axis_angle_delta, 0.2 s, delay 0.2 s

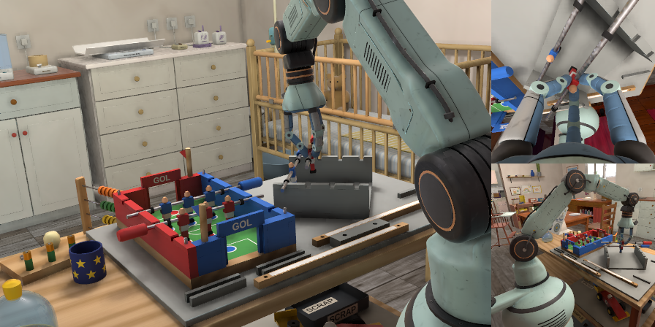R -144 -564 134, -4 14 -99, -80 58 11, 14, tips 0 -11 148, 14 10 149, -14 10 148. Base. Camera 519 505 489, -41 -87 -29, -89 44 -7

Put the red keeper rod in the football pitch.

position: 7.6 -1.8 6.4; rotation: -0.03 -0.15 0.99 32.4; gripper: 0.0; thumb: 0.0 2.2 -1.3; index: -1.1 -1.3 -0.8; middle: 1.0 -1.3 -0.7
base: 0.0 0.0 0.0
